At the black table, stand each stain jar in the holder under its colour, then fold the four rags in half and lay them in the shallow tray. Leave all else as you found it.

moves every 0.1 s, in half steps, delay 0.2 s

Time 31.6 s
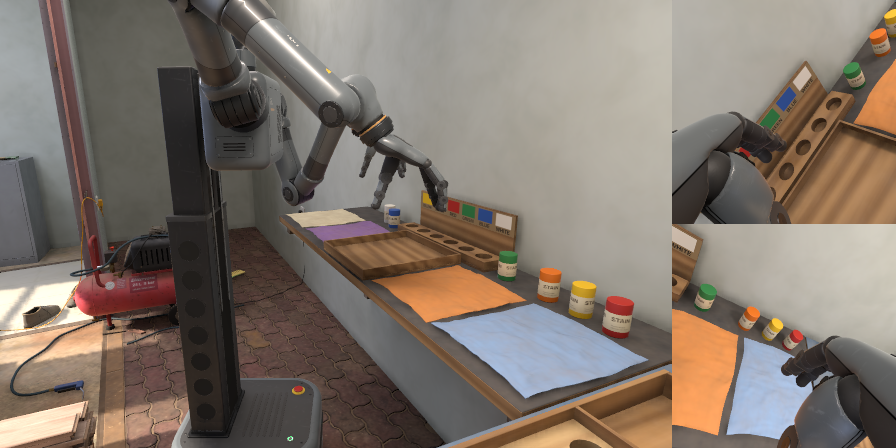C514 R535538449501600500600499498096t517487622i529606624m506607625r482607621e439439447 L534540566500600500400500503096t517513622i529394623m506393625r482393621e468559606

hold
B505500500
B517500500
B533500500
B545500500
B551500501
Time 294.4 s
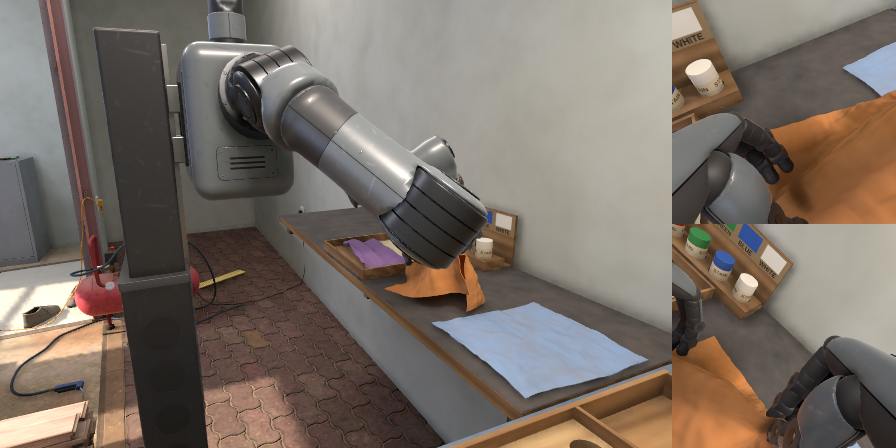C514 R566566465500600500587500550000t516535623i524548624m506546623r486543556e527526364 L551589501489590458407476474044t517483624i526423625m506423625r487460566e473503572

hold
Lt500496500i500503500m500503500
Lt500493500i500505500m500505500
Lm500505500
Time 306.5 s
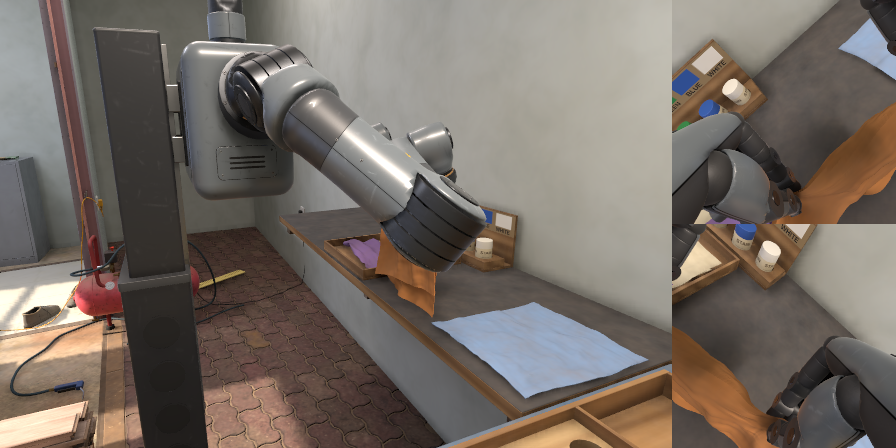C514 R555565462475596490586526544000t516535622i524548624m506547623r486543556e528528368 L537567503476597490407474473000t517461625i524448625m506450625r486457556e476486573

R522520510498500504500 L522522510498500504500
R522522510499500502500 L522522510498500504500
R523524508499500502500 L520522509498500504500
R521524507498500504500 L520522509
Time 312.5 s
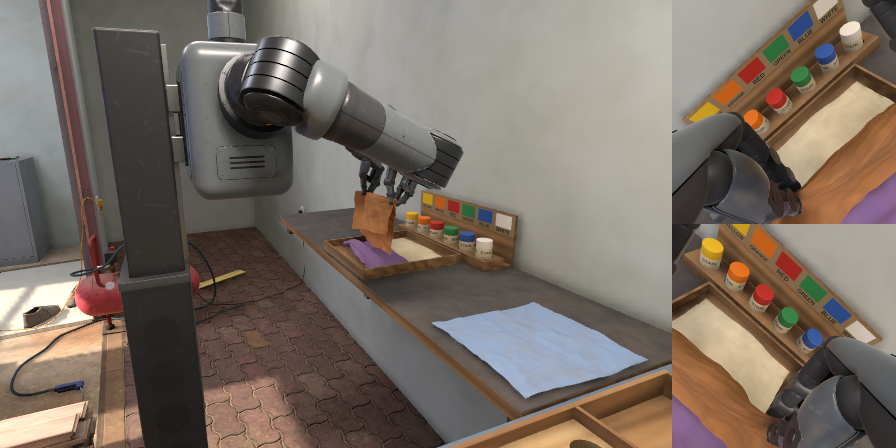C514 R542554533479597492587523543000t516535622i524548624m506547623r486543556e542517436 L524556573479597492407477472000t517461625i524448625m506450625r486457556e427469578

R520518509499500502500 L521520507
R520518509499500502500 L523518508499500502500
R521518507499500502500 L521518507
R521518507 L523518508
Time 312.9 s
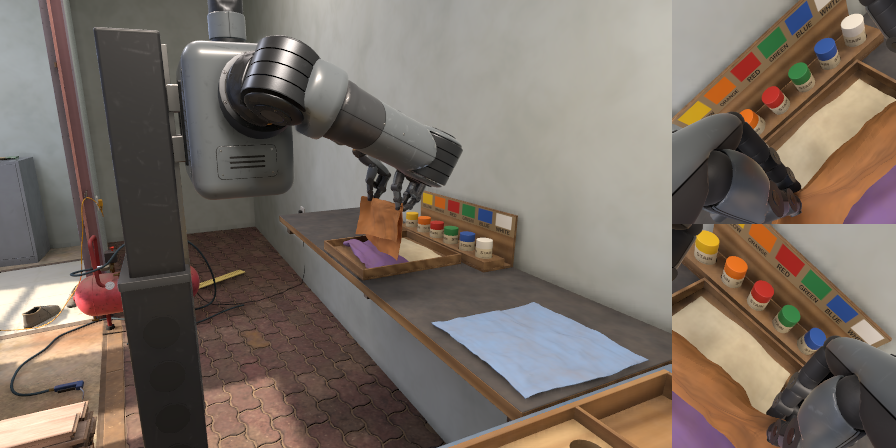C514 R547558535476597491587525543000t516535622i524548624m506547623r486543556e541516437 L528561574476597491407474473000t517461625i524448625m506450625r486457556e434471580

R520518509499502502500 L521518507499502502500
R518518510501504503500 L519518508
R512520507501506503500 L520520509499504502500
R504522502500506500500 L520522509500506500500
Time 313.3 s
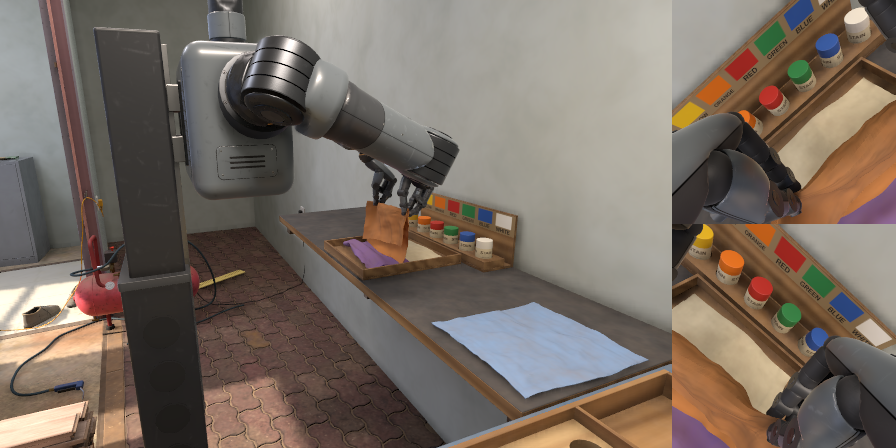C514 R551563537475596490587527542000t516535622i524548624m506547623r486543556e541516439 L533565576474596490407473474000t517461625i524448625m506450625r486457556e440473581

R497522501500508500500 L519520508502508501500
R493522501500510500500 L519520508502510501500
R491524500500510500500 L520520509501510498500
R496524500501510498500 L520520509501510498500
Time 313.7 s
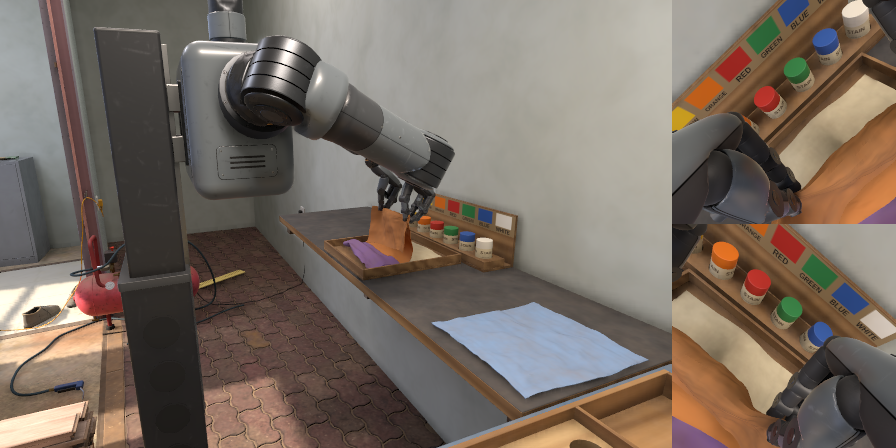C514 R552567537473596492588528537000t516535622i524548624m506547623r486543556e539518440 L537570578473596492407472478000t517461625i524448625m506450625r486457556e445476581

R500522500 L519520508
R504522502501502498500 L519522506501502498500
R510522503499502497500 L519522506499502497500
R515520506 L519520508499502497500
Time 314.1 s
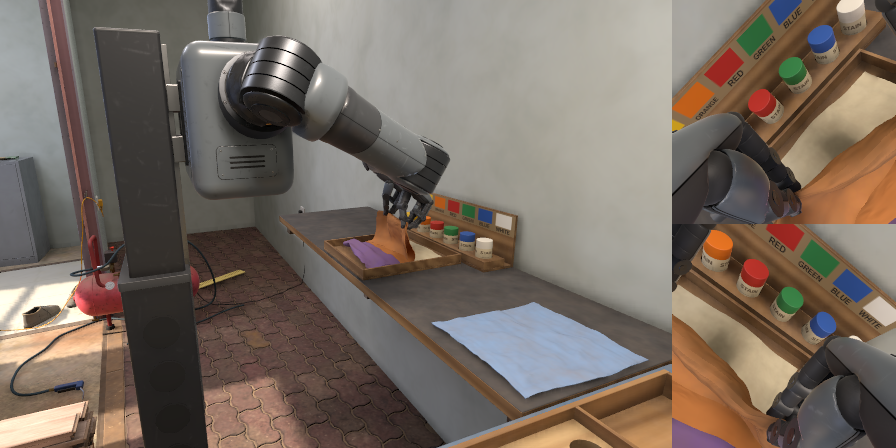C514 R551573538474596494591527532000t516535622i524548624m506547623r486543556e537520440 L542575580473596493405472484000t517461625i524448625m506450625r486457556e451479581

R519518508501502498500 L519518508502502496500e523508496
R520518509 L517520507
R523516508501500498500 L518518505
R523514508502500496500 L515516506501500498500
